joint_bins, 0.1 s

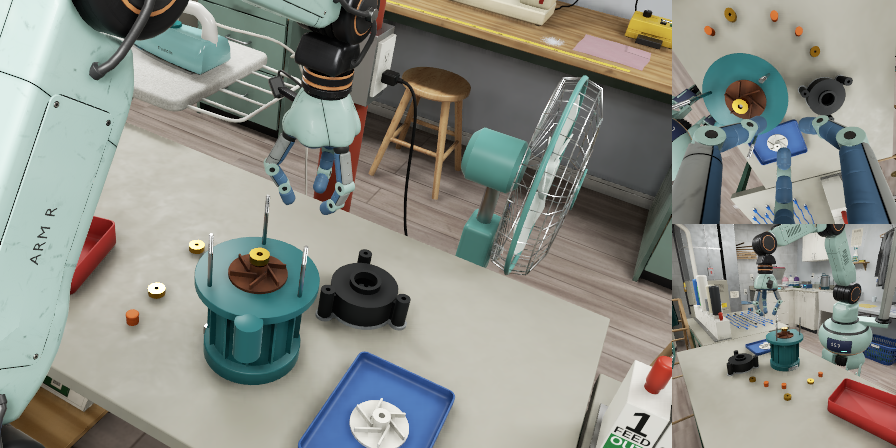R joints 27 18 87 5 65 46, 452 -231 253, 1 -1 -100, 25 -97 1, 41, tips 0 -31 147, 24 14 147, -23 13 147. Torso joints 248. Base. Camera -286 -227 733, 82 -4 -58, 4 -99 13

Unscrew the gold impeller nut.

124 119 141 129 123 121 59 128 128 128 128 128 128 128 128 128 128 128 128 128
